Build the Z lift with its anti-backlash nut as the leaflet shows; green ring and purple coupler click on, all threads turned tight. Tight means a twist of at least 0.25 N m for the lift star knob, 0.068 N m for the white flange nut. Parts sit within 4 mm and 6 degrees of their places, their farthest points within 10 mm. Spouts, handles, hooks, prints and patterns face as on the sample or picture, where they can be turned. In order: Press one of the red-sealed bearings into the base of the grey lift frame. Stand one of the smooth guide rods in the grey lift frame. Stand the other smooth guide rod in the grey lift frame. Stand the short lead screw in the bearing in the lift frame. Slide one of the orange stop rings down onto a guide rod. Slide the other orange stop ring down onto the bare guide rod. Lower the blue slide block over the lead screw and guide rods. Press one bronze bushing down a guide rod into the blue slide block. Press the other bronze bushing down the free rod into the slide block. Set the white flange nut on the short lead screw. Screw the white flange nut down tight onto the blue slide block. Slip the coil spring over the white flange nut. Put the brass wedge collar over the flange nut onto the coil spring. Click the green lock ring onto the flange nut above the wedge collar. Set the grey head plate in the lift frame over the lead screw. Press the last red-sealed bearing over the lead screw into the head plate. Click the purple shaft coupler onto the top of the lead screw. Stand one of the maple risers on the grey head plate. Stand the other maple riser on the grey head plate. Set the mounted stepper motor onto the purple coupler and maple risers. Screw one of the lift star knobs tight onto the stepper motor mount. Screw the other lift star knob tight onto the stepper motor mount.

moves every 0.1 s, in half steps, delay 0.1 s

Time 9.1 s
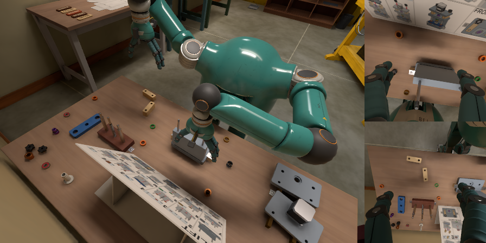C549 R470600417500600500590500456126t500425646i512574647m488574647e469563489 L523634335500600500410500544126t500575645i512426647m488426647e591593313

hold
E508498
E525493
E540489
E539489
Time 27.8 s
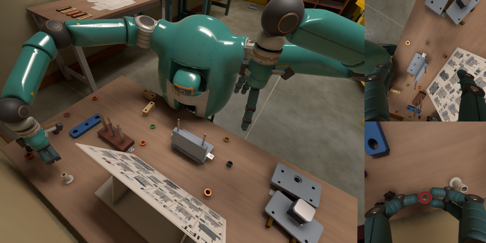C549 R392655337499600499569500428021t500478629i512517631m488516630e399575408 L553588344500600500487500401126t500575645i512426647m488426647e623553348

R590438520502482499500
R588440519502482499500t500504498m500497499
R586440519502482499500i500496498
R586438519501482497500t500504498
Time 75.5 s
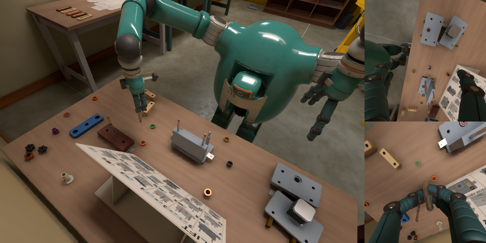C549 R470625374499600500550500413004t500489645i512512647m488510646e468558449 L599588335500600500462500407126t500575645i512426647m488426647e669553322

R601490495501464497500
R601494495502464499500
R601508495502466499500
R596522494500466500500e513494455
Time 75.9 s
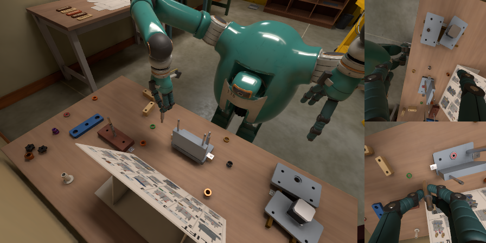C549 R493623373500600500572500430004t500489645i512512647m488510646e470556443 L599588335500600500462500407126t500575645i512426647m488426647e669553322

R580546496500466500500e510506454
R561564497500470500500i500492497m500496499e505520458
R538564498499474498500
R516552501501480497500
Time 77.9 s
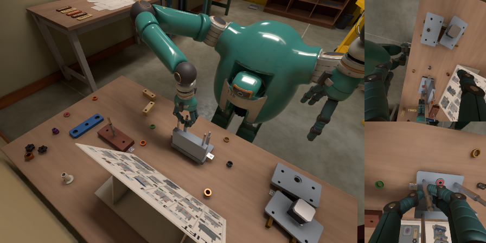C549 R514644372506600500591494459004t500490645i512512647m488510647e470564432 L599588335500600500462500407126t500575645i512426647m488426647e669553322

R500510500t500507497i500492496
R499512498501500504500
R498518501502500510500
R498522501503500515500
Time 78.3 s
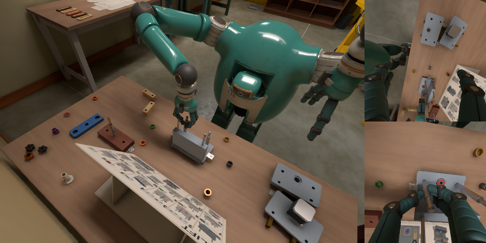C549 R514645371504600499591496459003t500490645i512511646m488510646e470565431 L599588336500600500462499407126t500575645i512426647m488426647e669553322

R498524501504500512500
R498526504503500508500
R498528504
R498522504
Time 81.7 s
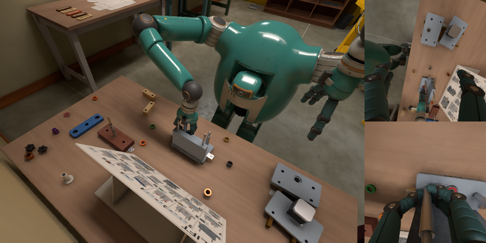C549 R514660372494600501591506459003t500489646i512510646m488509646e472572423 L600588336500600500462499407126t500575645i512426647m488426647e669553322

hold
R495534503
R494536502
hold
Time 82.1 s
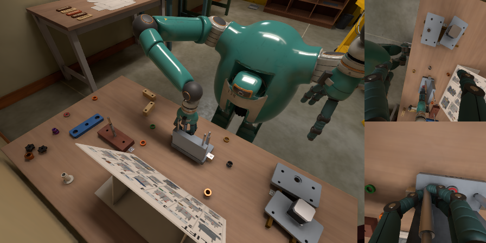C549 R514661372494600501591506459003t500489646i512510646m488509646e472573423 L600589336500600500462500407126t500575645i512426647m488426647e669553322

hold
R496532501
hold
hold
R496530501
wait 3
R496532501
hold
hold
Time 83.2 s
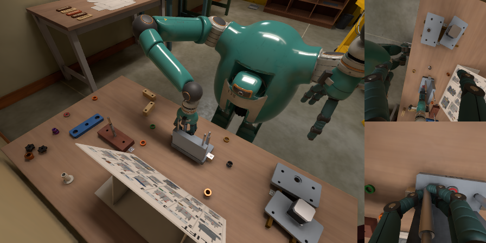C549 R514661372494600501591506459003t500489646i512510646m488509646e472573423 L600588336500600499462499407126t500575645i512426647m488426647e669553322

R499498496t500507497
R501494494t500506497i500496499m500497499
R501484494
R501470497t500506498
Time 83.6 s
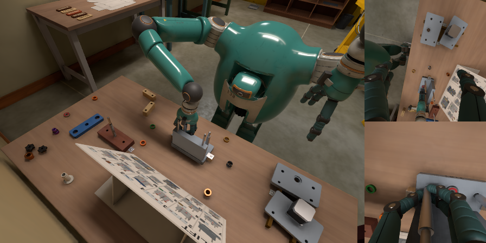C549 R514660372494600503591507459004t500489646i512512647m488510646e472572422 L599588335500600499462499407126t500575645i512426647m488426647e668553322

R500462500t500505498i500496498m500497499
R500462500
R498464501i500495498
R499462503
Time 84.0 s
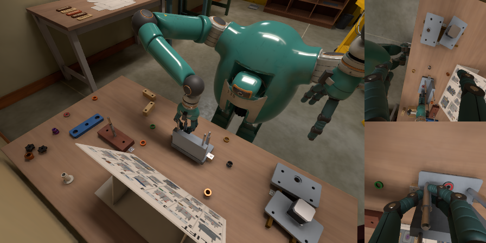C549 R514652372493600503591508459005t500489646i512512647m488510647e472568424 L599588335500600499463499407126t500575645i512426647m488426647e669553322

R499462503
R499470503t500503499i500496498m500498499
R499484503t500501500i500498500m500499500
Rt500499500i500501500m500501500
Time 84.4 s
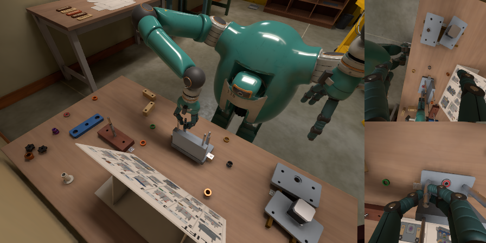C549 R513645372493600503591508459005t500489646i512513647m488510647e472565426 L599588335500600499462499407126t500575645i512426647m488426647e669553322

Rt500498500i500502500m500502500
Rt500497500i500503500m500503500
Rt500496500i500504500m500504500
Rt500494499i500505499m500507499
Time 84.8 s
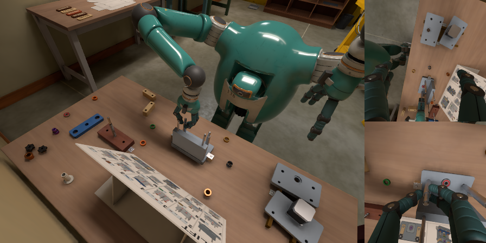C549 R513645372493600503591508459011t500486646i512515647m488513647e472564426 L599588335500600499462499407126t500575645i512426647m488426647e669553322

Ri500502499m500505499
Rm500503500
Rt500499500
hold
Rm500499500
hold
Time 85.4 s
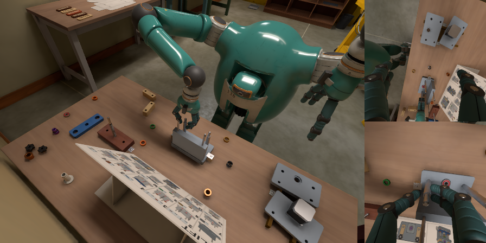C549 R513645372493600503591508459020t500481645i512518647m488518647e472564426 L599588335500600500462499407126t500575645i512426647m488426647e669553322

hold
hold
hold
R500502500
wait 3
R500476500
R498446501t500497500i500503500m500503500
R494422502499508498500e506456523
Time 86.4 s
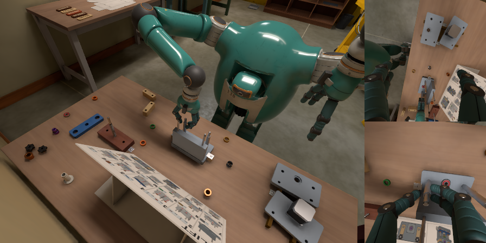C549 R513642372493600503591507459020t500481645i512518647m488518647e472562428 L599588335500600500462500407126t500575645i512426647m488426647e669553322

R483412500499516498500
R452426497497524499500
R419452495497532499500
R402480495498534497500
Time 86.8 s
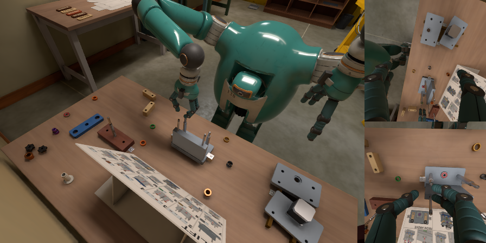C549 R508626372494600502586506449025t500478645i512521647m488520647e472555434 L599588335500600500462499407126t500575645i512426647m488426647e669553322

R396498494498534497500
R393506494497534499500
R395508492497534499500
R396508494497534499500
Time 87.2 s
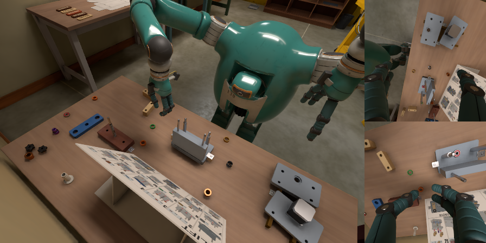C549 R483624370497600502567503426025t500478645i512521647m488520647e469558443 L599588335500600500462499407126t500575645i512426647m488426647e669553322

R393508494497534499500
R393508494497534499500
R395508492498534497500e499510488
R395508492498534497500
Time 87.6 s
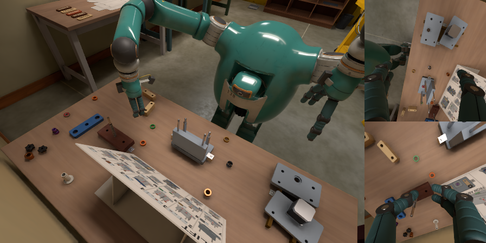C549 R459626369499600501546501411025t500478645i512521647m488520647e468562443 L599588335500600500462499407126t500575645i512426647m488426647e669553322

R402506492497532499500
R417508496498528501500
R442504497498520501500
R469502497500510500500
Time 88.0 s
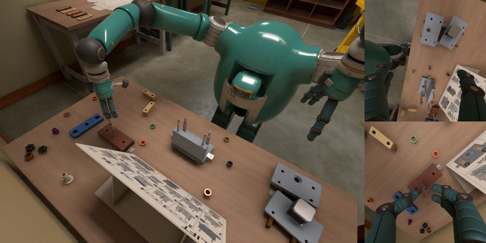C549 R439628368500600500524500403025t500478645i512521647m488520647e468565437 L599588335500600500462500407126t500575645i512426647m488426647e669553322

R492500498
hold
hold
hold
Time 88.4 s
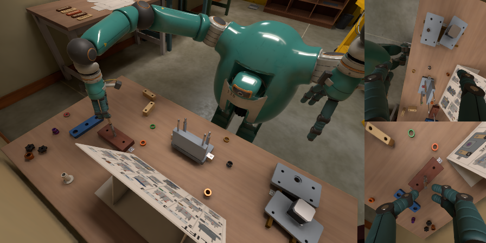C549 R437628368500600500522500402025t500478645i512521647m488520647e468566437 L599588335500600500462499407126t500575645i512426647m488426647e669553322

R498516501
R498536501
R499554503
R500562500
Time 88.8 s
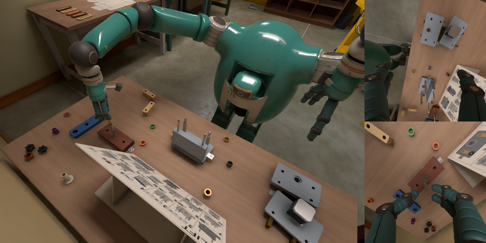C549 R437633368500600500522500402025t500478645i512521647m488520647e467568437 L599588335500600500462500407126t500575645i512426647m488426647e669553322

R500558500
R500550500
R500538500
R500526500
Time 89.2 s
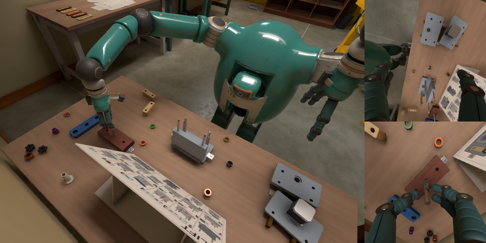C549 R437645369500600500522500403025t500478645i512521647m488520647e467573436 L599588335500600500462500407126t500575645i512426647m488426647e669553322

R498514501
hold
hold
hold
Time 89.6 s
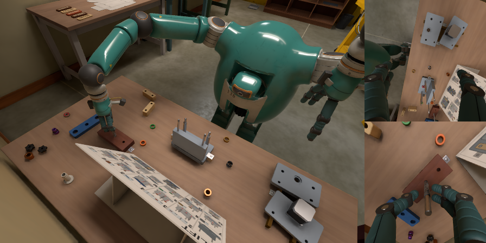C549 R437648369500600500522500403025t500478645i512521647m488520647e466574436 L599588335500600500462500407126t500575645i512426647m488426647e669553322

hold
hold
R500498500
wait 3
R501500497t500505500i500495500m500495500
hold
Rt500505500i500495500m500495500
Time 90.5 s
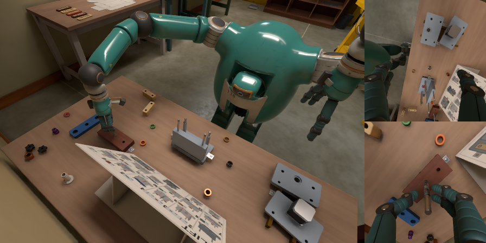C549 R437647369500600500522500403024t500479645i512520647m488520647e466574436 L599588335500600500462500407126t500575645i512426647m488426647e669553322

Rt500505500i500495500m500494500
Rt500505500i500495500m500494500
Rt500505500i500495500m500494500
Rt500505500i500495500m500494500
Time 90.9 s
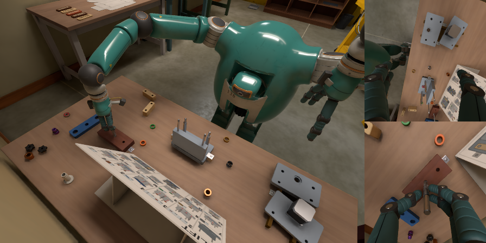C549 R437647368500600500522500403010t500486645i512514647m488513647e467574436 L599588335500600500462500407126t500575645i512426647m488426647e669553322

Rt500505500i500495500m500494500
Rt500505500i500494500m500495500
Rt500502499i500498499m500498499
Rt500505497i500495497m500497498
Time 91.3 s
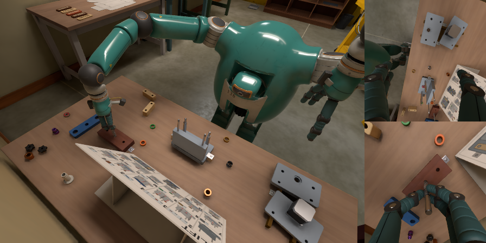C549 R437647368500600500522500403001t500490646i512510648m488506647e467574436 L599588335500600500462499407126t500575645i512426647m488426647e669553322

hold
Rt500507497i500493497m500496498
Rt500506498m500497499
hold
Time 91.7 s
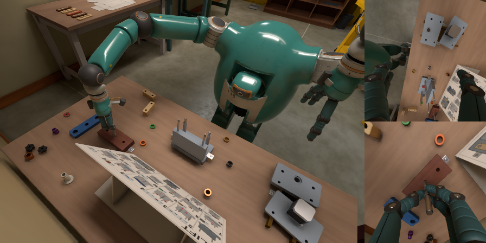C549 R437648368500600500522500403000t500491645i512510647m488505646e467574436 L599588335500600500462500407126t500575645i512426647m488426647e669553322

hold
R500486500
R503468501
R509450499500494500500
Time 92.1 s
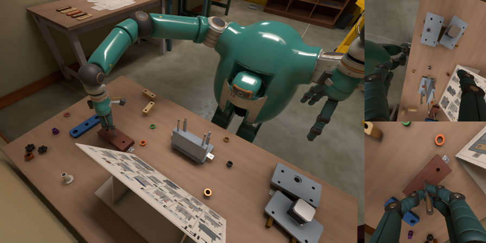C549 R437647368500600500522500403000t500491645i512510647m488504646e467574436 L599588335500600500462500407126t500575645i512426647m488426647e669553322

R520438501500488500500
R543432499500480500500
R567434498500472500500m500499500
R583440496500470500500
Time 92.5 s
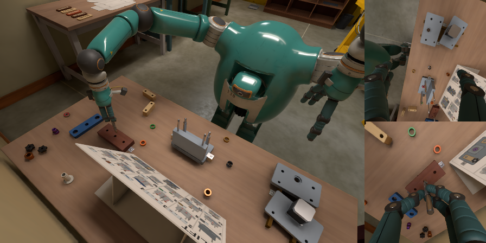C549 R442634368500600500531500405000t500491645i512510647m488504646e467567439 L599588335500600500462500407126t500575645i512426647m488426647e669553322

R587442496500470500500
R587444496500470500500i500494498m500497499e510462508
R585444497502472499500
R587442496502472499500
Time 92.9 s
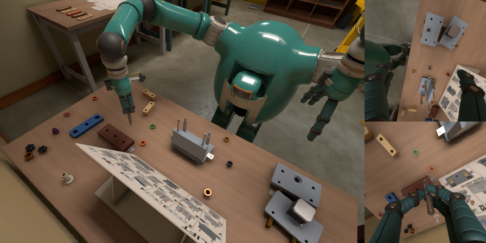C549 R463619367499600499554500416000t500492645i512510647m488504646e469557442 L599588335500600500462500407126t500575645i512426647m488426647e669553322

R587444496500470500500
R585444497500470500500
R585444497502470499500
R589444495502470499500
